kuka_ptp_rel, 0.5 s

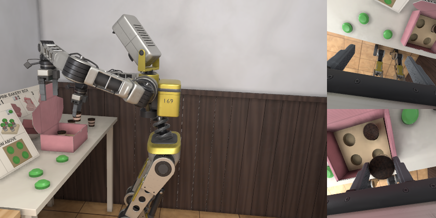R joints 85 37 -83 107 76 -92 71, 461 -127 168, 21 -2 -98, -5 -100 1, 50. L joints 118 38 -98 87 -68 101 -131, 466 189 335, 0 0 -100, 0 -100 0, 110. Torso joints 414. Base. Camera -85 1388 602, 3 -97 -24, -100 -4 4

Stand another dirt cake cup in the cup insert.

R: PTP_REL {A1 -1.64, A2 -3.12, A3 -1.22, A4 -1.82, A5 -2.15, A6 1.31, A7 0.83}
R: GRIP(40.4)
L: PTP_REL {A1 -0.04, A2 0.02, A3 -0.01, A4 -0.05, A5 -0.02, A6 -0.01, A7 -0.07}
